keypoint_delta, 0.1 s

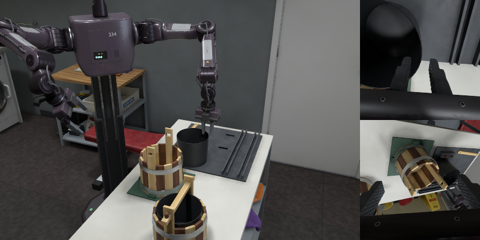R -380 562 1129, 43 82 37, -2 -40 92, 110. L 123 773 1401, 0 100 0, 93 0 -38, 27. Base. Camera 1778, -1 45 89, 100 1 0

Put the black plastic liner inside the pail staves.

R500500500 L501510501499500501499500501 B500500500
